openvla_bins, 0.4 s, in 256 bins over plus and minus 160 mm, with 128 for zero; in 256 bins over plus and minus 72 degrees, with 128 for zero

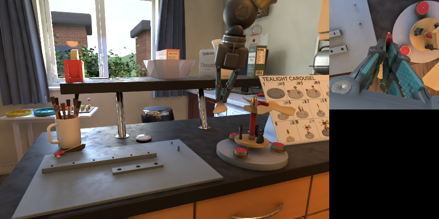R 176 -46 642, -11 92 38, 97 18 -14, 7. Base. Camera 311, 0 -98 -21

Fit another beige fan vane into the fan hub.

163 113 134 118 170 152 0 128 128 128
